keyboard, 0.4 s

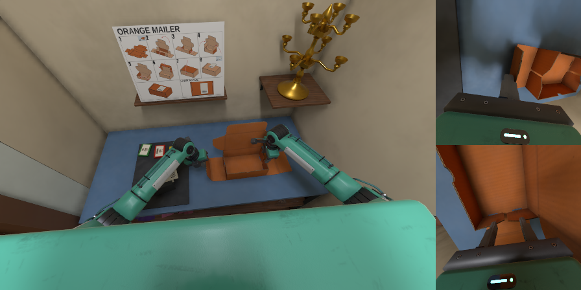R 257 761 445, -1 100 6, -11 -6 99, 51. L -70 775 398, 37 93 6, 92 -37 12, 0. Base. Head -5 56. Camera 1702, 0 83 56, 100 0 0

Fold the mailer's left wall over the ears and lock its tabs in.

R> r1 s1 x1 L> d44 r28 w3 i5 q1 l2 z24
